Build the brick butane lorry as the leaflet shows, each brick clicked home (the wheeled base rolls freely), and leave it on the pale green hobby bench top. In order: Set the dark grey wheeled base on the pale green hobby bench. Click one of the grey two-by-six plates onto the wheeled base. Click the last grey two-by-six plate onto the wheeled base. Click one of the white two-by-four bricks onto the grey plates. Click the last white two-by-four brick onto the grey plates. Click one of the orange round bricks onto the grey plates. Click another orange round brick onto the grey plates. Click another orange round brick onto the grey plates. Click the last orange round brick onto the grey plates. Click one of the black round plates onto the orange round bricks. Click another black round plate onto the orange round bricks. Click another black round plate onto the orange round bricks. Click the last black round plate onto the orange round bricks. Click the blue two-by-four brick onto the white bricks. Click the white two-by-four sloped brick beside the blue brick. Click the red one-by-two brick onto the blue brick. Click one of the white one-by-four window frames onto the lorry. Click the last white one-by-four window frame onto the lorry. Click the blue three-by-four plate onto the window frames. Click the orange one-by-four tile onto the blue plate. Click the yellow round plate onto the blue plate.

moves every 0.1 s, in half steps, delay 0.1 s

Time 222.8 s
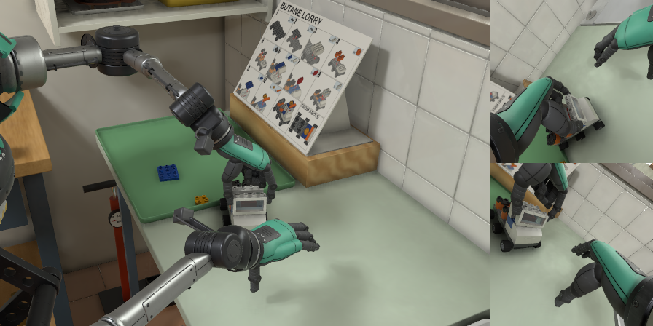C529 R520654431522592532569462562096t515488623i521606624m504606625r487607622l472604602e444612332 L507643466499600503400499492038t514488624i514416625m507455563r490457556l478458551e436593534

L499506503
L500508500
L500510500
hold
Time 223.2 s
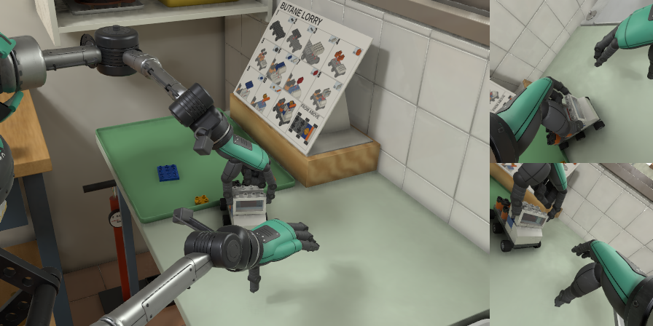C529 R520654431522592532569462562096t515488623i521606624m504606625r487607622l472604602e444612332 L507643466499600503400499492038t514488624i514417625m507455563r490457556l478458551e436593535

hold
L501502502
L500496500
L500494500500496500500
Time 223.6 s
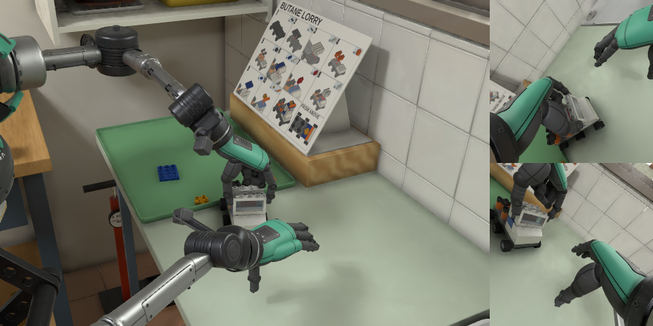C529 R520654431522592532569462562096t515488623i521606624m504606625r487607622l472604602e444612332 L507643466499600503400499492038t514488624i514416625m507455563r490457556l478458551e436593535

L501494497500492500500
L501494497500492500500
L499496498
hold
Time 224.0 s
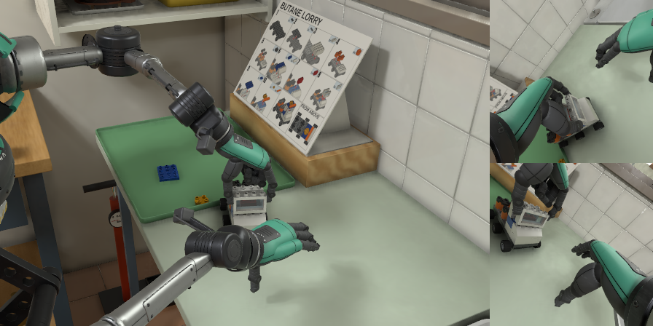C529 R520654431522592532569462562096t515488623i521606624m504606625r487607622l472604602e444612332 L507642465499600503401499488038t514488624i514416625m507455563r490457556l478458551e437593534

hold
L499502503499500498500
L499502505498502497500
hold
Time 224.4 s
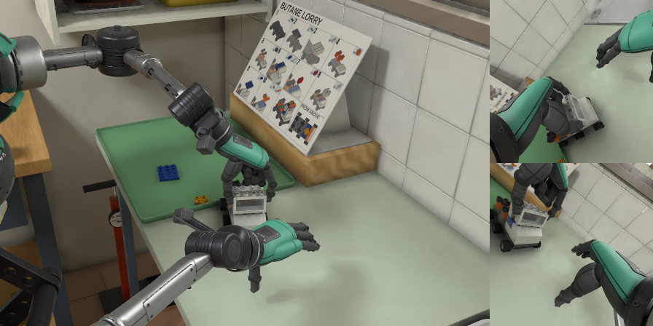C529 R520654431522592532569462562096t515488623i521606624m504606625r487607622l472604602e444612332 L507643466500600502401500488038t514488624i514416625m507455563r490457556l478458551e436593534

L499500503
L500502500
L500504500
L499506498
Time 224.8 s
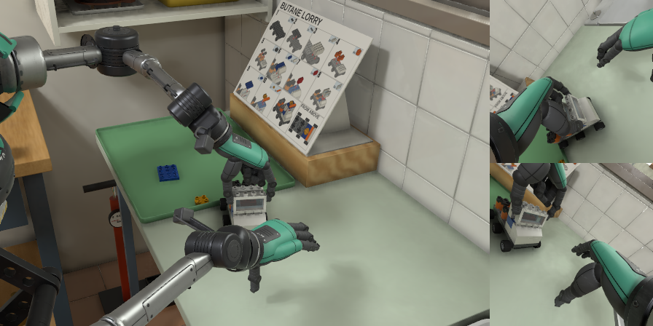C529 R520654431522592532569462562096t515488623i521606624m504606625r487607622l472604602e444612332 L507643466500600502401501489038t514488624i514416625m507455563r490457556l478458551e436593535

L497506499
hold
hold
hold
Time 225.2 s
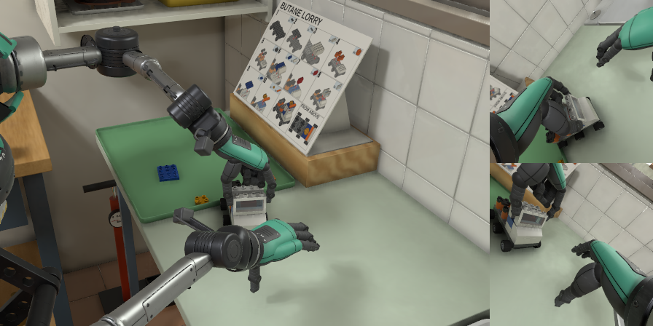C529 R520654431522592532569462562096t515488623i521606624m504606625r487607622l472604602e444612332 L507644466501600502401501489038t514488624i514416625m507455563r490457556l478458551e436593535

L500510500
L500518500
L498522501
L499524503
L501520502500500504500
